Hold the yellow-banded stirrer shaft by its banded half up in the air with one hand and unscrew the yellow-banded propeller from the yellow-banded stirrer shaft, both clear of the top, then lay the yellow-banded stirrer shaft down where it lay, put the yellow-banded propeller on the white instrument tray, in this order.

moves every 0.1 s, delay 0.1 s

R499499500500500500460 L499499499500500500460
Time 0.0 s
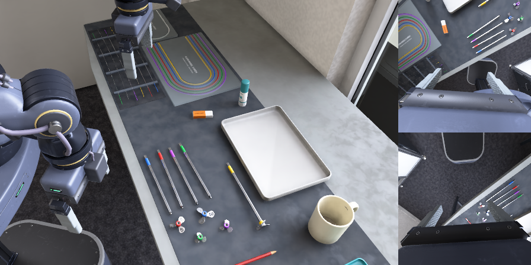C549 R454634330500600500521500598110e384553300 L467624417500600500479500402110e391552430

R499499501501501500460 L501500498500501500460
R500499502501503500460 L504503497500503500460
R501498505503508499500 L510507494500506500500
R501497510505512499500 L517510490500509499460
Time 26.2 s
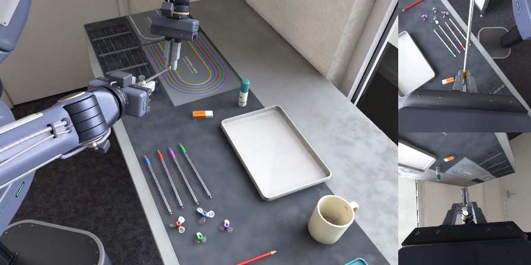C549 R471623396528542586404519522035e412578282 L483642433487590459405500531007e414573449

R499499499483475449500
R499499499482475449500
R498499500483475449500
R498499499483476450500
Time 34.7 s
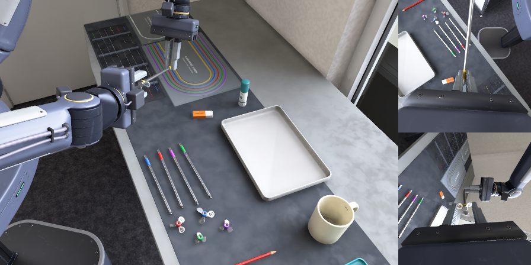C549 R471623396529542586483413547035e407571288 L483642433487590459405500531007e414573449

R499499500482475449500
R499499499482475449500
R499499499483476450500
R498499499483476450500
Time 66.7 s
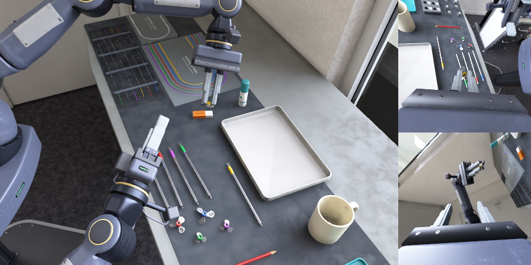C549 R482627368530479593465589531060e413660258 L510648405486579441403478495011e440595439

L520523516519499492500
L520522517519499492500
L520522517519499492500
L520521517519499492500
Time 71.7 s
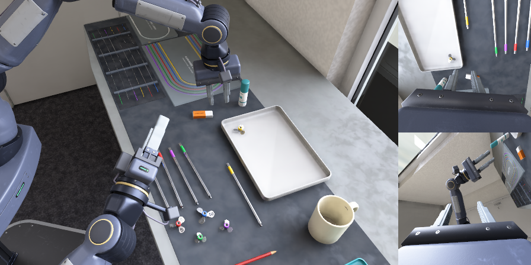C549 R482627368530479593465589531060e413660258 L516660420511599501401511488030e434580429

hold
hold
hold
hold
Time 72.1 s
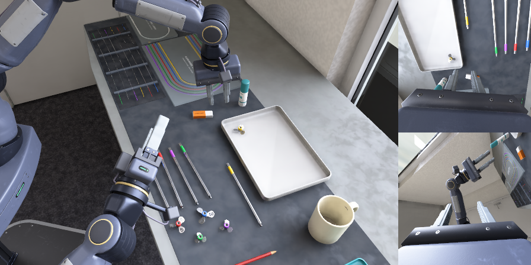C549 R482627368530479593465589531060e413660258 L516660421511599501401511488030e434580429

done
